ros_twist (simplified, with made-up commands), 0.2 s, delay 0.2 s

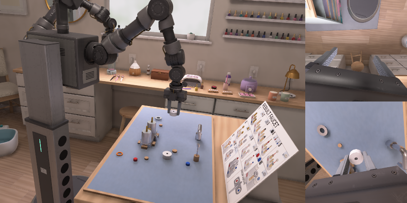R 135 -647 121, 1 0 -100, 3 -100 0, 40. L 456 -20 299, 0 0 -100, 0 100 0, 110. Base. Camera -962 -1021 619, 85 39 -36, 43 -90 6

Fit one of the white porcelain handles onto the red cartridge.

right_twist: {linear: {x: -0.190, y: 0.124, z: 0.058}, angular: {x: -0.02, y: -0.01, z: -0.11}}
right_gripper: {position: 0.031}
left_twist: {linear: {x: 0.000, y: 0.000, z: 0.000}, angular: {x: 0.00, y: 0.00, z: 0.00}}
left_gripper: {position: 0.110}
cmd_vel: {linear: {x: 0.000, y: 0.000}, angular: {z: 0.00}}
